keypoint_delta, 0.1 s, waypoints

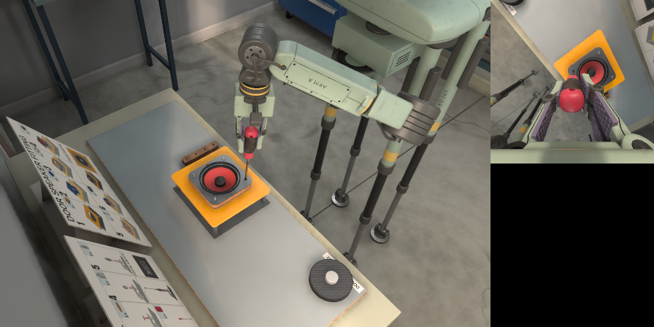R 15 682 664, -5 100 -5, -100 -5 -4, 28. Base. Camera 921, 0 75 66, 100 0 0

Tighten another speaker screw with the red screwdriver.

R505502498477500481505500524 B500500500
